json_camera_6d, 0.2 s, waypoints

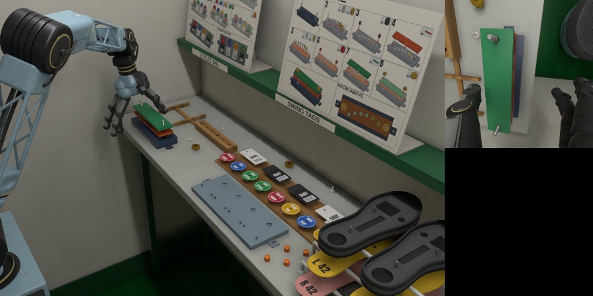R -284 -105 1585, 14 82 55, -83 40 -38, 147, tips 0 -91 177, 30 111 168, 0 80 182, -30 114 165. Base. Camera 783, -1 -86 -51
{"arm": {"position": [-0.284, -0.105, 1.585], "rotation": [0.535, 0.408, -0.739, -0.833, 0.397, -0.384], "gripper": 0.147, "thumb": [0.000, -0.091, 0.177], "index": [0.030, 0.111, 0.168], "middle": [0.000, 0.080, 0.182], "ring": [-0.030, 0.114, 0.165]}, "base": [0.000, 0.000, 0.000]}

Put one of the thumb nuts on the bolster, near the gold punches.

{"arm": {"position": [-0.284, -0.105, 1.585], "rotation": [0.535, 0.408, -0.740, -0.834, 0.397, -0.384], "gripper": 0.152, "thumb": [0.000, -0.093, 0.176], "index": [0.030, 0.125, 0.157], "middle": [0.000, 0.091, 0.178], "ring": [-0.030, 0.124, 0.157]}, "base": [0.000, 0.000, 0.000]}
